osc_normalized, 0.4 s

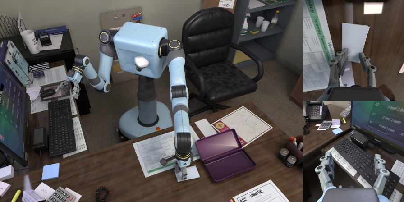R 562 -241 166, 87 0 -49, 0 -100 0, 104. L 689 508 12, 10 7 -99, 76 64 12, 34. Camera 1236 616 999, -67 -31 -68, -40 92 -2

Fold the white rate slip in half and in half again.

[0.000, -0.001, 0.000, 0.000, 0.000, 0.000, -1.00, 0.003, 0.000, -0.007, 0.000, 0.000, 0.000, 0.43]
